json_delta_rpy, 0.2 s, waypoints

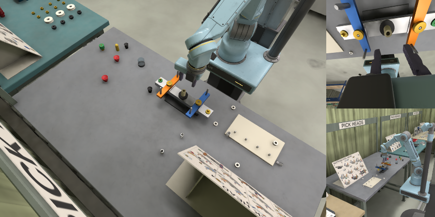R 498 15 143, 0 0 -100, 9 -100 0, 46. Base. Camera 951 228 775, -40 -31 -86, -63 78 1

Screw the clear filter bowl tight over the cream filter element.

{"arm": {"position": {"x": -10.0, "y": -53.0, "z": 2.0}, "rotation": {"roll": 0.0, "pitch": 0.0, "yaw": 9.8}, "grip": 0.67}, "base": {"forward": 0.0, "left": -0.3, "turn_left": 0.0}}
